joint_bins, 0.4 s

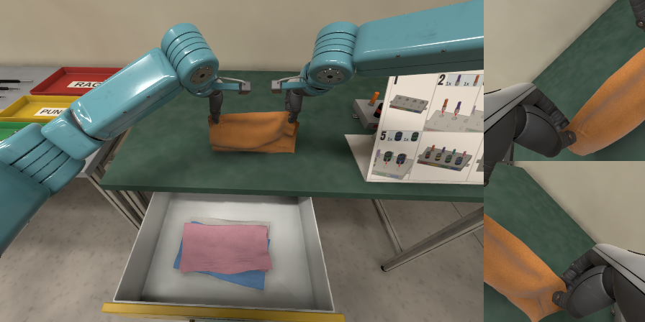R joints 124 27 -120 96 73 -56 77, 603 -127 982, 0 0 -100, 100 0 0, 1, tips 16 42 122, 20 57 125, 4 57 125. L joints 82 17 -61 91 38 -95 58, 601 65 982, 0 0 -100, -100 -1 0, 0, tips 15 -41 123, 17 -56 124, 5 -55 124. Torso joints 259. Base. Head 0 49. Camera 166 0 1310, 66 0 -75, 0 -100 0

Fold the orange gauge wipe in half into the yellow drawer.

129 135 126 155 112 122 151 0 128 128 128 128 128 128 128 128 128 118 136 127 155 124 118 141 0 128 128 128 128 128 128 128 128 128 128 128 128 128 128 128
